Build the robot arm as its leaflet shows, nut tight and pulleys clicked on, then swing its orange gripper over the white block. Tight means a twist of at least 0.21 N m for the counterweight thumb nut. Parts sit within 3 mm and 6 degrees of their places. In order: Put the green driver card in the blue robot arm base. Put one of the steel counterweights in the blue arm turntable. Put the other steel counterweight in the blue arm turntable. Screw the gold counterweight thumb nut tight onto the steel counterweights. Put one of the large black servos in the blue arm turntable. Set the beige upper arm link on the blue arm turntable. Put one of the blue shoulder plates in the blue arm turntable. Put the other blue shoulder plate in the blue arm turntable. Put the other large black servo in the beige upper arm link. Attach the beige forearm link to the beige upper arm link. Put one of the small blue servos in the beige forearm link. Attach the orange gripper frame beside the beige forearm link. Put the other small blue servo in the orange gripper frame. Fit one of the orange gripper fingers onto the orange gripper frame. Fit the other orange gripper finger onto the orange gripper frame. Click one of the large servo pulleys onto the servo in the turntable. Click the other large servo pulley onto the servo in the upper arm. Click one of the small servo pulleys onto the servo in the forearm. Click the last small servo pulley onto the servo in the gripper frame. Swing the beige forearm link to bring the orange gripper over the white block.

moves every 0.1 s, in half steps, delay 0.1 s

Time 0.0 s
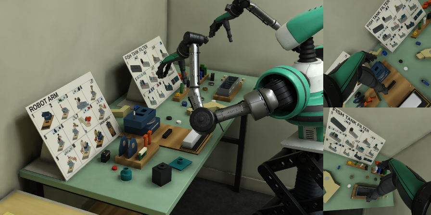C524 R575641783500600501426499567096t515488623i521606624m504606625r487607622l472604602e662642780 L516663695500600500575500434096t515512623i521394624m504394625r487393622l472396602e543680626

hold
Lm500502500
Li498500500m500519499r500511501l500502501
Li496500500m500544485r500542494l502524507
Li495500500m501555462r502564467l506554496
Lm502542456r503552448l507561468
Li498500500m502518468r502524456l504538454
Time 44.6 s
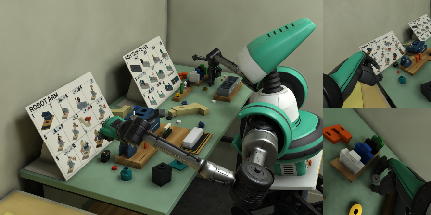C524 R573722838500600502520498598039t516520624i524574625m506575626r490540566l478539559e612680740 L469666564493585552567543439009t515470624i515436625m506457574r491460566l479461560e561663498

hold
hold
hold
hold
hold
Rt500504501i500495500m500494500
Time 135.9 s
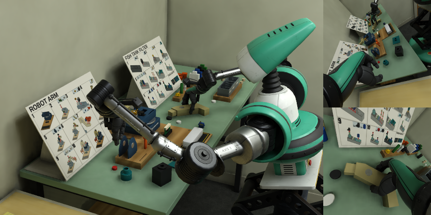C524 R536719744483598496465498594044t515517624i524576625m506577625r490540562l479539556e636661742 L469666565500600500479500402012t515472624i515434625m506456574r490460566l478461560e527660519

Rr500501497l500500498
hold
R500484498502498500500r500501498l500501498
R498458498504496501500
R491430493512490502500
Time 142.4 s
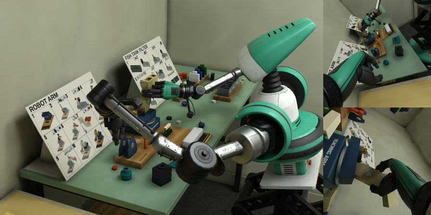C524 R488683701407513535462461416044t515517624i524576625m506576625r490543556l478542551e615663742 L469666565500600500479500402012t515472624i515434625m506456574r490460566l478461560e528660519

R500498500
hold
hold
hold
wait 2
R502500500t501518497i499492499m499491498
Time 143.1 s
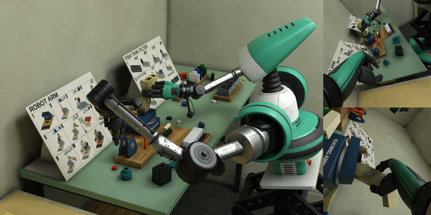C524 R488683701407513535462461416045t515517624i524577626m506577626r490543556l478542551e615663742 L469666564500600500479500402012t515472624i515434625m506456574r490460566l478461560e528660519

Rt500504500i500498500m500498500
Rt500499500i500501500m500501500
Rt500499500i500501500m500501500
Rt500499500i500502500m500502500
Rt500498500i500502500m500502500
Rt500494500i500507500m500507500r500499502l500499501
Rt500493500r500500504l500499504
Rt500495500r500499504l500499503
Rt500498500r500497504l501499506
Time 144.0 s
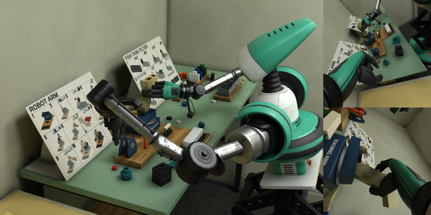C524 R488683701407513535462461416059t515510624i524584626m506584626r490543558l478541553e616663742 L469666564500600500479500402012t515472624i515434625m506456574r490460566l478461560e528660519

R508496497r500497504l501499504
R528494488r500499504l501499504
R553486483t500504500i500497500m500496500r500500504
R572472490497502495500t500505500i500496500m500495500
R584460509491504491500t500505500i500496500m500495500
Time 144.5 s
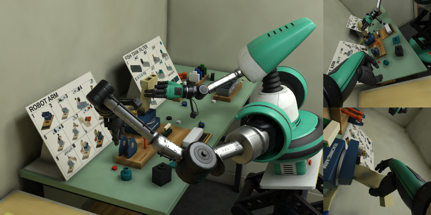C524 R494682699407513535462461416061t515508624i524585626m506585626r490540564l479539559e620663743 L469666564500600500479500402012t515472624i515434625m506456574r490460566l478461560e528660519

R586458534486506486500t500504500i500495500m500495500
R582464549480506483500t500504500i500495500
R566472549478506481500t500499500i500499500m500499500
R553480541478506481500t500508499i500497499m500495498
R544484536478506483500t500501500i500499500m500499500
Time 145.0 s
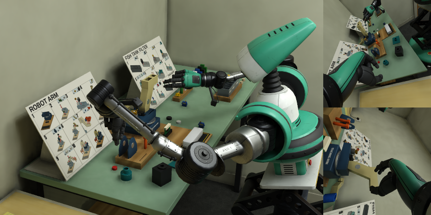C524 R514674708412529537454456423048t515514624i524578626m506578626r490540566l479539559e645663740 L469666565500600500479500402012t515472624i515434625m506456574r490460566l478461560e528660519

R540486536476508483500t500509499i499494499m500495499r500500499l500500499
R538488535476508483500t500499500i500500501m500502500r500500501l500500501
R538488535474508480500i500501500
R539488538470508480500r500500501l500500501
R539488538466506479500
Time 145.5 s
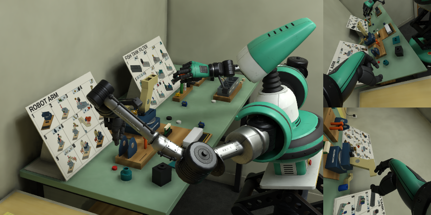C524 R524671717420549535442450436042t515519624i524576626m506576625r490540566l479539560e658664735 L469666564500600500479500402012t515472624i515434625m506456574r490460566l478461560e528660519

R539488538466506481500
R539488538466506483500
R541490538466506483500
R543490540464506485500e523512483
R544490544464504485500
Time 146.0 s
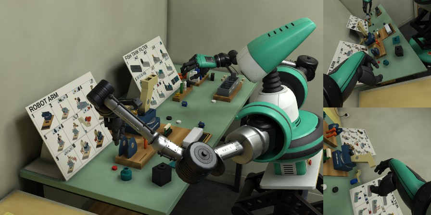C524 R534669726431569522430445454045t515517624i524577625m506577625r490540566l478539560e667662731 L469666564500600500479500402012t515472624i515434625m506456574r490460566l478461560e528660519

R548490549463502487500
R553490554463500487500
R564490563465496487500
R573490572467492489500
R573490572475490493500
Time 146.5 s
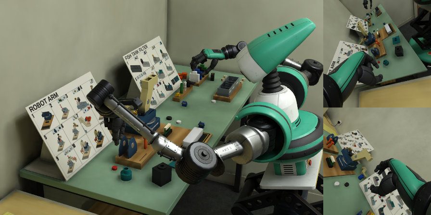C524 R547668738440580500423442473045t515517624i524577625m506577625r490540566l478539560e672665727 L469666564500600500479500402012t515472624i515434625m506456574r490460566l478461560e527660519

R566492565483490494500
R541494540
R518498517496496497500
hold
hold
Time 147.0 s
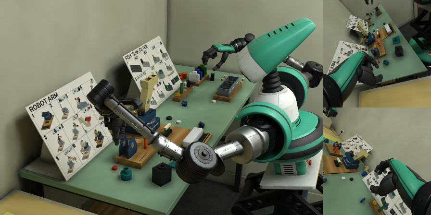C524 R560666751444581485422442475045t515517624i524577625m506577625r490540566l478539560e673667726 L469666565500600500479500402012t515472624i515434625m506456574r490460566l478461560e527660519

hold
hold
hold
R498502500
hold
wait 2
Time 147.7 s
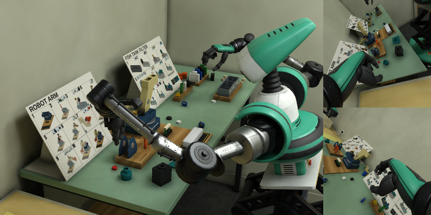C524 R560666751444582485422442475045t515517624i524577625m506577625r490540566l478539560e673667726 L469666564500600500479500402012t515472624i515434625m506456574r490460566l478461560e527660519

Lt500501500i500498500
Lt500508502i500489502m500499507
Lt500522503i502476503m499491530
Lt500532500i506469500m498465547
Lt500531497i506474497m498443541
Lt500520496i506484496m501448520
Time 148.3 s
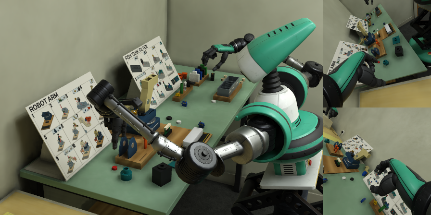C524 R560666751444582485422442475045t515517624i524577625m506577625r490540566l478539560e672667726 L469666565500600500479500402061t515497626i519406627m505438615r490460566l478461560e527660519

Lm502472503
Lm502488499
hold
hold
hold
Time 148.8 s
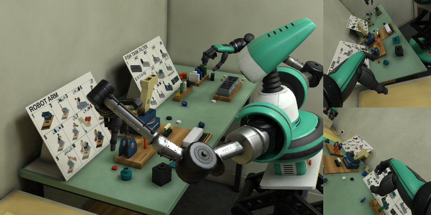C524 R560666751444582485422442475045t515517624i524577625m506577625r490540566l478539560e673667726 L469666564500600500479500402096t515512623i523397625m506394625r490460566l478461560e527660519

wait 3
B504500500
B512500500
R498500502 B522499499
B528499499
B530499499
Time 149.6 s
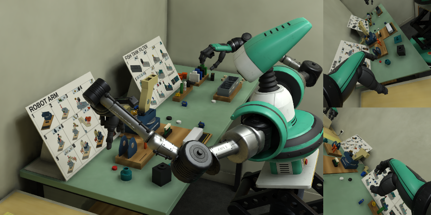C524 R556666753444582485422442475045t515517624i524577625m506577625r490540566l478539560e669667728 L465666567499600500479500402096t515512623i523397625m506394625r490460566l478461560e524660521

B526499499
B517499499
hold
R508496497
hold
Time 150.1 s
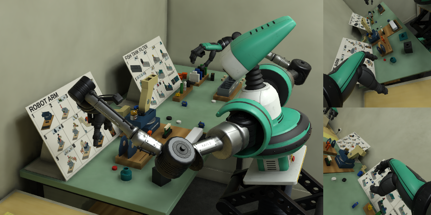C524 R547667758445582485422443476045t515517624i524577625m506577625r490540566l478539560e660667732 L456666572500600500478500402096t515512623i523397625m506394625r490460566l478461560e514660526

hold
hold
hold
hold
hold
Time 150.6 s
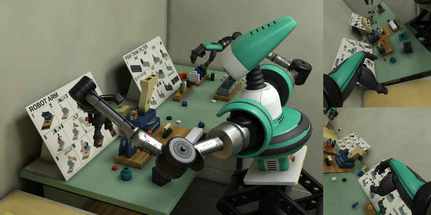C524 R547667757444582485422442476045t515517624i524577625m506577625r490540566l478539560e660667732 L456666571500600500478500402096t515512623i523397625m506394625r490460566l478461560e514660526

hold
hold
hold
hold
hold
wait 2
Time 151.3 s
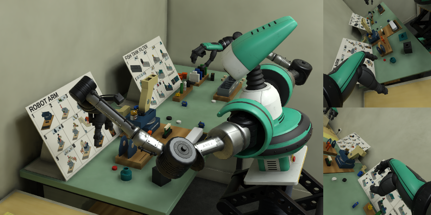C524 R547666757444582485422442475045t515517624i524577625m506577625r490540566l478539560e660667732 L456666571500600500478500402096t515512623i523397625m506394625r490460566l478461560e514660526

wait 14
L508522527503488490500t500496501i501500500m500502500
L515544552508478483500t500488501i501505500m500507500
L516550559511470477500t500483501i500511500m500513500
L512538546511470477500t500485500m500513500
L509530536511468477500t500487500m500512500
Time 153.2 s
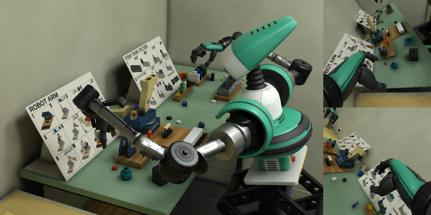C524 R547667757444582485422442475045t515517624i524577625m506577625r490540566l478539560e660667732 L459673581511599506494507400078t515498624i523406627m506403625r490460566l478461560e516663524

L508526529513470478500t500487500i500506499m500512500
L507524525513470478500t500487500i500511500m500512500
L507522521511470477500t500488500i500512500m500512500
L507522521511468477500t500490500i500512500m500512500
L506520519511468477500t500492500i500512500m500512500
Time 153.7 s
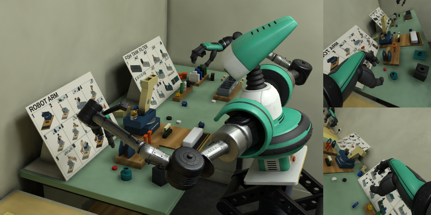C524 R547666757444582485422442475045t515517624i524577625m506577625r490540566l478539560e660667732 L461680588526594520522515403044t515480624i523420625m506422625r490460566l478461560e520665520

L506518519511470477500t500492500i500512500m500512500
L506518519511470477500t500492500i500512500m500512500
L506520519511470477500t501501500i500501500m500501500
L506520519511470479500t501495499i500503499m500502499r500500499l501499499
L507518519511470479500t500498500i500505500m500502500r500500501l501500500
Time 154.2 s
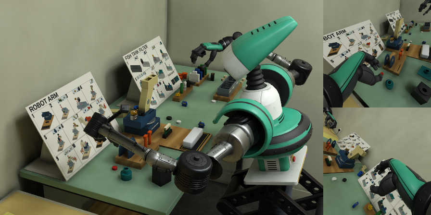C524 R547666757444582485422442475045t515517624i524577625m506577625r490540566l478539560e660667732 L462684594537585538549517414022t515471624i523433626m506436625r490460566l478461560e525665515

L508520517511470477500i500505500m500504500
L507520519511470477500t500498500i500504500r500500501
L509522521511470477500t500497499r500500499
L509522523511470477500t500499500r500500499
L511524524511470477500t500499500i500501500m500501500
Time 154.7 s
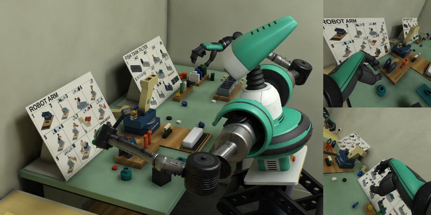C524 R547666757444582485422442475045t515517624i524577625m506577625r490540566l478539560e660667732 L464689600540573556572513432013t515466623i523439625m506439625r490460566l479461560e531663511

L512528528511468477500t500496499i500503499m500503499r500500498l500499498
L514532532511468479500t500500501i501500500m500500501r500500501l500499500
L516538543511470479500t500499500i500501500m500501500r500500501
L520542549511474479500t500502501i500499501m500499501l500500501
L522540549508480485500m500499500
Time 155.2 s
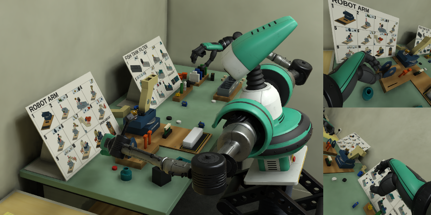C524 R548666757444582485422442475045t515517624i524577625m506577625r490540566l478539560e660667732 L467697609535559572589503454010t515465624i524440625m506440625r490460566l479460560e536662509

L521534541505486491500i500499500
L513518526t500501500
hold
hold
hold
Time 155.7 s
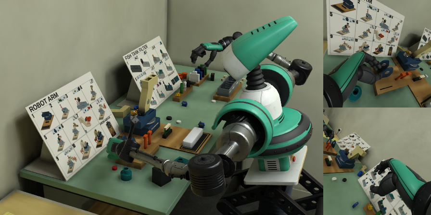C524 R547666757444582485422442475045t515517624i524577625m506577625r490540566l478539560e660667732 L470702616533555577592499461013t515467624i524439625m506439625r490460566l479461560e534663510

hold
hold
L498502500
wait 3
L503506508498500498500
L504512517
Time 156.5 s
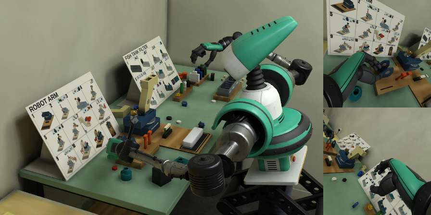C524 R547666757444582485422442475045t515517624i524577625m506577625r490540566l478539560e660667732 L469703616533555577592499461013t515467624i524439625m506439625r490460566l479461560e534663510

L507516523498502498500
L509514521
L508510517
L507508511
hold
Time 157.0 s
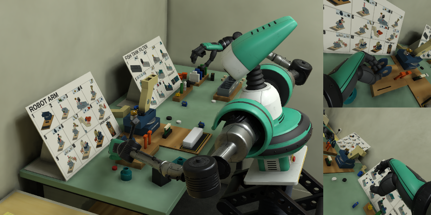C524 R547666757444582485422442475045t515517624i524577625m506577625r490540566l478539560e660667732 L471706621534555576592497461013t515467624i524439625m506439625r490460566l479461560e531666511

hold
hold
Lt500496500i500505500m500505500
hold
Lt500496500i500505500m500505500
Lt500496500i500505500m500506500
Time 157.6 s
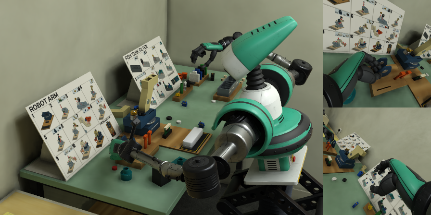C524 R547666757444582485422442475045t515517624i524577625m506577625r490540566l478539560e660667732 L471706622534555576592498461005t515464624i524444625m506443626r490460566l479461560e531666512

Lt500496500i500505500
Lt500498499i500501499m500501499
Lt501492497i499502498m500502497r500500498l500500499
Lt501486494i498504497m499505496r500500497l501500497
Lt501486495i498506498m499506497
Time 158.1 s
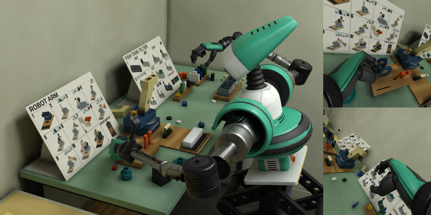C524 R547666757444582485422442475045t515517624i524577625m506577625r490540566l478539560e660667732 L471706622534555576592498461002t515462624i524445625m506445625r490460565l478461559e531666512

Lt501488496r500500497
Li499507498m500507497r500500497l500500498
Ll500500498
Lm500506497r500500497l500500498
L500496500r500499497l501499498
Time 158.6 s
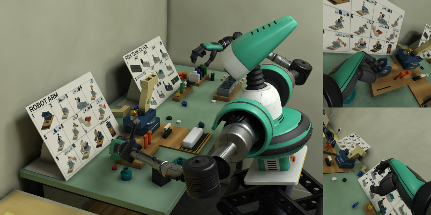C524 R547666757444582485422442475045t515517624i524577625m506577625r490540566l478539560e660667732 L471706622534555576592498461000t515462624i524446625m506446625r490460561l479460555e531666512

L500474500
L500446500r500499497l500499498
L494420503
L485404508
L471398518500502498500r500499499l500499498
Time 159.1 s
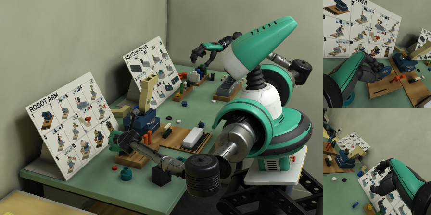C524 R548666757444582485422442475045t515517624i524577625m506577625r490540566l478539560e660667732 L471695622534555576592498461000t515462624i524446625m506446625r490459557l479459552e532665511

L462400529
L456406540500504498500e442510543
L455410548r499499499
L458412559500504500500
L462422570500506500500
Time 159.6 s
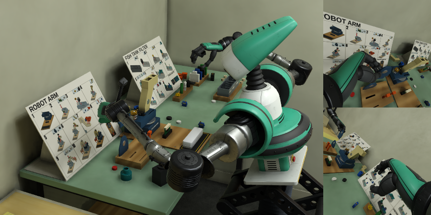C524 R547666757444582485422442475045t515517624i524577625m506577625r490540566l478539560e660667732 L461671631537554575591496459000t515462624i524446625m506446625r490458556l478458551e520666520

L465430580500506500500
L468440588500506500500
L475454597498506500500
L482466605498504502500
L491482610497500504500e466478590
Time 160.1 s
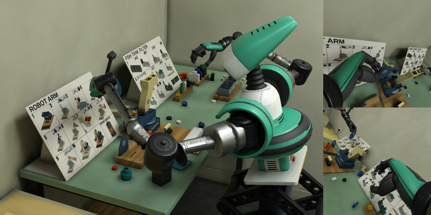C524 R547666757444582485422442475045t515517624i524577625m506577625r490540566l478539560e660667732 L453656652542555572588495453000t515462624i524446625m506446625r490458556l478458551e503665542

L499496611499494506500e475480579
L510512608501492506500e483488568
L518528605503492506500e488498561
L527544597503492505500
L539556586
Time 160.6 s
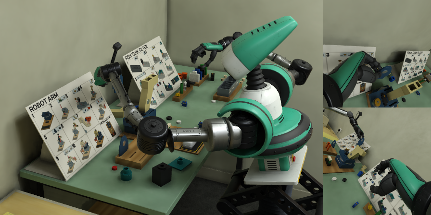C524 R547666757444582485422442475045t515517624i524577625m506577625r490540566l478539560e660667732 L453657679537557573590498456000t515461624i524446625m506446625r490458556l478458551e496662562

L553568570502494502500
L562574551504496503500t502487495r500499500
L567574527
L564572507502498500500e503524478
L549558495e503516476
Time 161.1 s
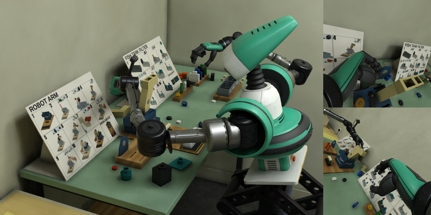C524 R547667757444582485422442476045t515517624i524577625m506577625r490540566l478539560e660667732 L467675693534556576591501459000t515461624i524446625m506446625r490457556l478458551e496667567

L531542492
L515524494
L506514497
hold
hold
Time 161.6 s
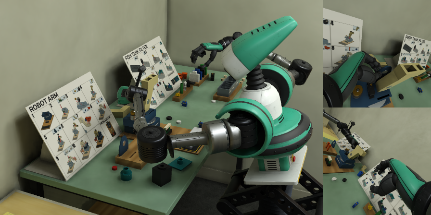C524 R547666757444582485422442475045t515517624i524577625m506577625r490540566l478539560e660667732 L472683692533556576592501460000t515461624i524446625m506446625r490457556l478458551e496670563

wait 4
L502498500
hold
hold
L500498500
hold
L498500500504498501500
L498502500510494499500
L498504498512494500500
hold
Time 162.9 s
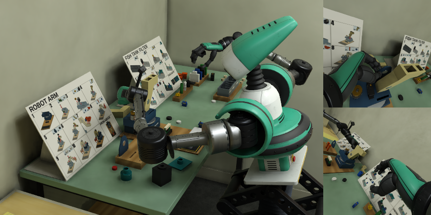C524 R547666757444582485422442476045t515517624i524577625m506577625r490540566l478539560e660667732 L472683693532554578592502461000t515461624i524446625m506446625r490457556l478458551e497671563

L498500498504498501500
hold
L500500500
hold
hold
hold
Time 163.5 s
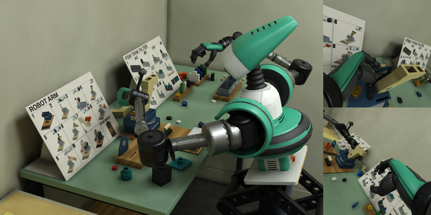C524 R547666757444582485422442475045t515517624i524577625m506577625r490540566l478539560e660667732 L472683692530551580593503463000t515461624i524446625m506446625r490457556l478458551e497673562

L500502498500502500500
L500506498
L500508498
L500508500
L500506500
L500506500
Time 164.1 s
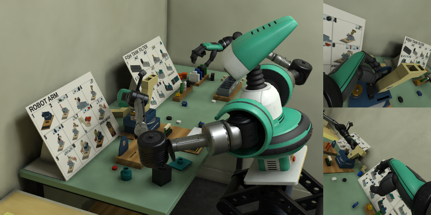C524 R547666757444582485422442475045t515517624i524577625m506577625r490540566l478539560e660667732 L472685692531551580592503462000t515461624i524446625m506446625r490457556l478458551e497674562

L502508500
L502510498
L500500500
L500496502
hold
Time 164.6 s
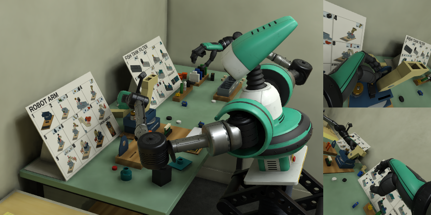C524 R547666757444582485422442475045t515517624i524577625m506577625r490540566l478539560e660667732 L472686692531551580593503462000t515461624i524446625m506446625r490457556l478458551e497675562

hold
hold
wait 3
L502498498502498500500
L502502498
L502506500
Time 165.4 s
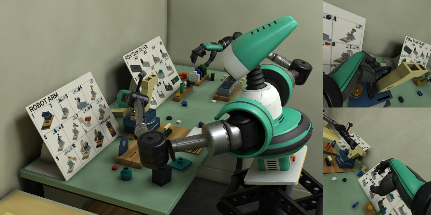C524 R547666757444582485422442475045t515517624i524577625m506577625r490540566l478539560e660667732 L472685692531551581593504463000t515461624i524446625m506446625r490457556l478458551e497674562

L502510500
L500510500
L500510500
L500510500
L502510500
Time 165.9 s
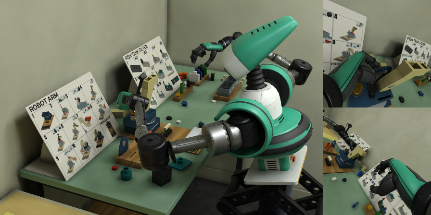C524 R547666757444582485422442475045t515517624i524577625m506577625r490540566l478539560e660667732 L472688692530551581593504463000t515461624i524446625m506446625r490457556l478458551e497676562

L500510498t502488496i498507497m499505498
L500508498
hold
hold
Lt501492497i499505498m500504498
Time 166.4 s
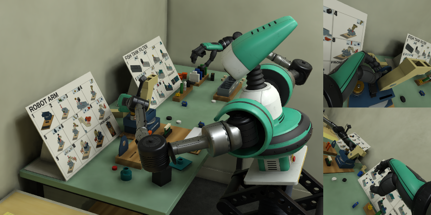C524 R547666757444582485422442475045t515517624i524577625m506577625r490540566l478539560e660667732 L472690692530550581593504463000t515461624i523446625m506446625r490457556l478458551e498677561

Lt500498499i500501499m500501499
Lt500501500i500499500m500499500
Lt500501500i500499500m500498500
Lt500502500i500498500m500498500
Lt500502500i500498500m500498500
Lt500504500i500496500m500496500
Lt500503500i500496500m500496500r500501502l500501501
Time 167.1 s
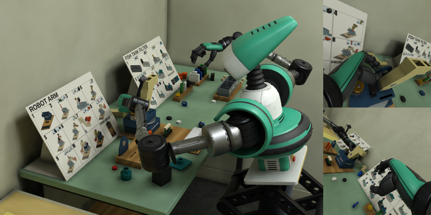C524 R547666757444582485422442475045t515517624i524577625m506577625r490540566l478539560e660667732 L472690692530551581593504463007t515464624i524443625m506443625r490457556l478458551e498677561

Li500496500r500501504l501502505
Lm500498500r500503505l500502504
L499494496t500502500i500498500m500498500r500501506l501501506
L489480480
L477460461r500499503l501501504
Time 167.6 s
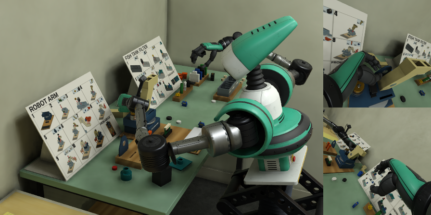C524 R547666757444582485422442476045t515517624i524577625m506577625r490540566l478539560e660667732 L472689692530551581593504463014t515468624i524438625m506438625r490460562l478460556e498677561

L467436443496498497500r500500502l500500502
L465420433491494493500
L469422419485490488500r500501501l500500501e509446451
L479438404482488485500r500501501e516452442
L488464391480486485500e526466431
